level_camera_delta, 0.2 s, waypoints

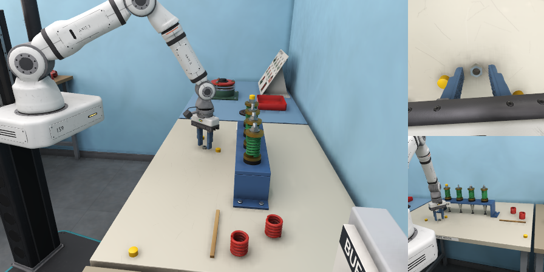R 6 487 1098, 0 100 0, -72 0 69, 40. Base. Camera 507, 0 38 92, 100 -1 0

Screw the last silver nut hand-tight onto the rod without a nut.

R500506500501500500489 B499500500
